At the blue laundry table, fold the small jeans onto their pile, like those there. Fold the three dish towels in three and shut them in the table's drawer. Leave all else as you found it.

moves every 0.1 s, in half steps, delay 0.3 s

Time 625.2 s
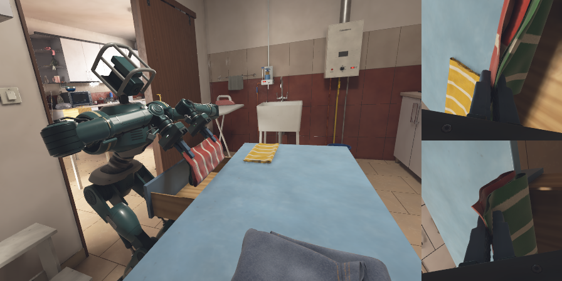C515 R477564431560575474431566530005e400528384 L497565484560575474431566530005e496539563

hold
hold
hold
hold
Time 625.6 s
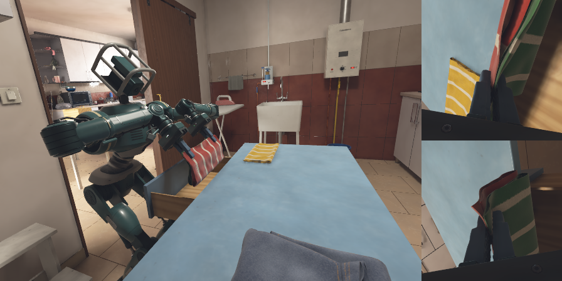C515 R477564431560575474431566530005e400528384 L497565483560575474431566530005e496539563

hold
hold
L501500502
hold
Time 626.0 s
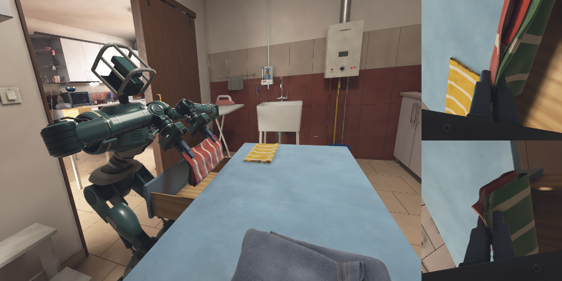C515 R477564431560575474431566530005e400528384 L497565483560575474431566530005e496539563

hold
hold
hold
hold
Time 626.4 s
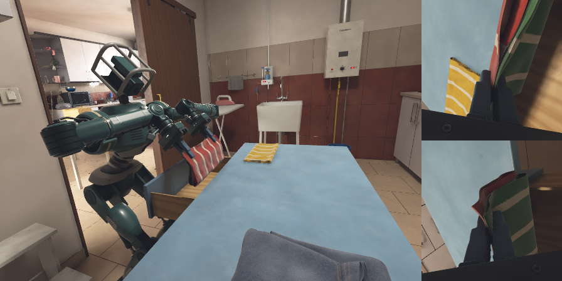C515 R477564431560575474431566530005e400528384 L497565484560575474431566530005e496539563

hold
hold
R502500506 L500500506e500494508
R502500514e509496502 L502500514e499484519
R505500524 L505500524499500498500e496476530
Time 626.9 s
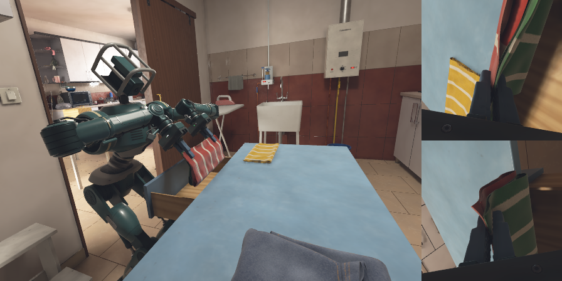C515 R477564431560575474431566530005e400528384 L497565484560575474431566530005e496539563

R507498531 L507498531
R509496537499500498500 L509498539
R510498541 L510500541
R511502543 L511500543
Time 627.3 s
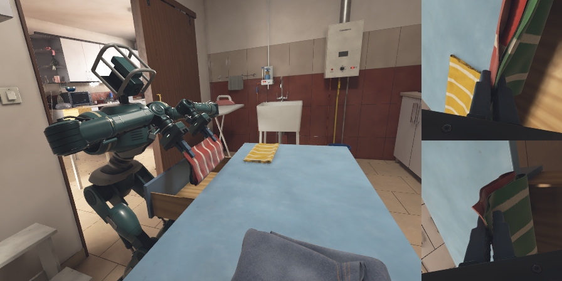C515 R477564435560575474431566530005e405528387 L498565487561575474432567530005e495536569

R511502543 L512500542500498500500
R512502542499500498500 L512504542499498498500
R514504542 L512506542499500498500
R514510542 L515510544
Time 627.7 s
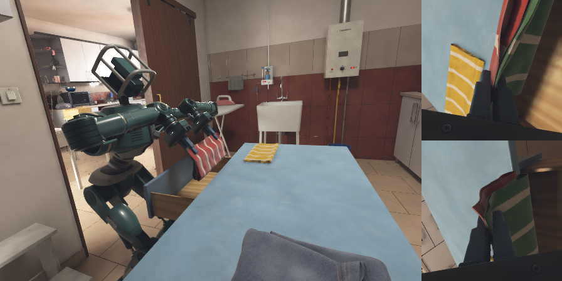C515 R480564444561575474431566529005e414526392 L500565496561574474432567530005e494537580

R514514542499500498500 L517514543
R514518540 L516518539499500498500
R513520536 L513520536
R511524530499500498500e528502525 L511524530
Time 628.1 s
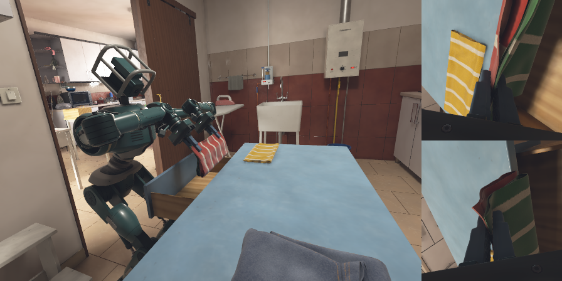C515 R483565453562574474432567529005e423526398 L503566506562574474432568529005e490540592

R509528524 L512528526499500498500e480518537
R511534522499500496500 L511534522
R510540520 L510542518499500496500
R508542514499500498500 L510544514
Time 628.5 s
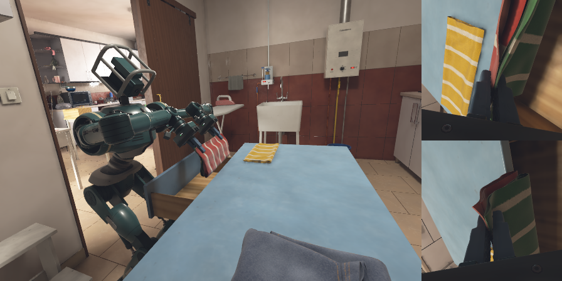C515 R486570460563573473433568529005e429527404 L506571513563573473433569529005e485543601

R507542508499500496500 L507544510498500499500
R505544503 L506544505
R504542499 L504542501
R505542496 L506542498
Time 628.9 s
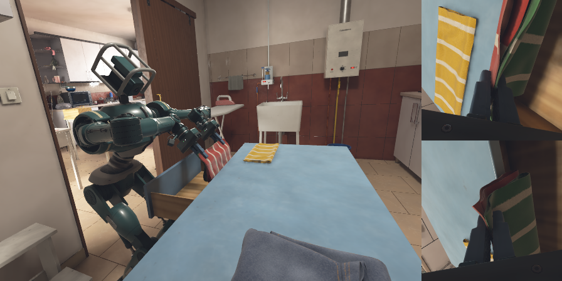C515 R488579464564571472435570528005e433532407 L509580516565571473435570528005e482547606

R505542496 L505544496
R506540498 L507540496
R506534498 L508534498
R506526498 L504524499
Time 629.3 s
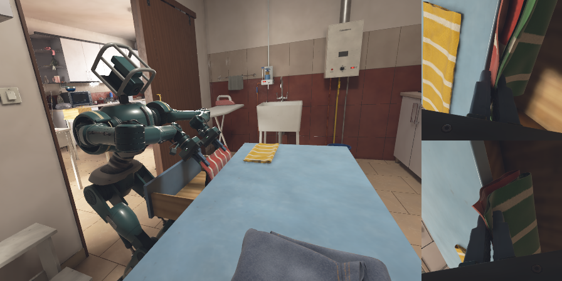C515 R489588464565571472435571528005e434537408 L510589516565571472435571528005e481551606

R503518497 L502518499
L502510499
hold
R500500500
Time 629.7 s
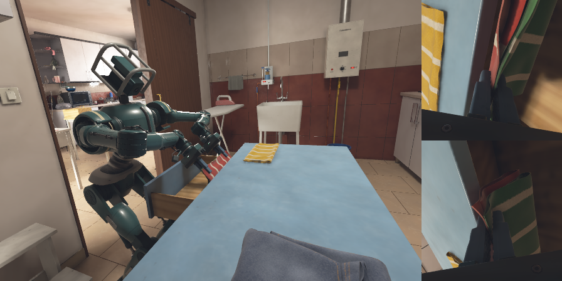C515 R491595463565571472435571528005e434541408 L511596516565571472435571528005e481554605

hold
hold
hold
hold
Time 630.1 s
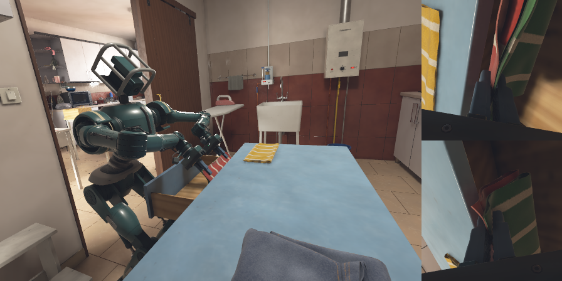C515 R491596463565571472435571528005e434541408 L511597516565571472435571528005e481554605

hold
R502502499 L502504499501500498500
R506506498 L506508498
R509514495 L509512495
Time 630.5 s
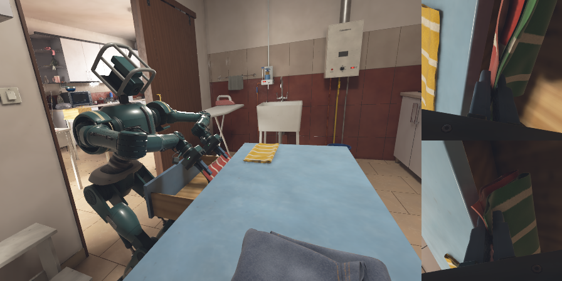C515 R491596463565571472435571528005e434541408 L511597516565571472435571528005e481554605

R511518495 L509516495
R509522495 L510522497
R506526498 L506526498
R502528499 L502528499
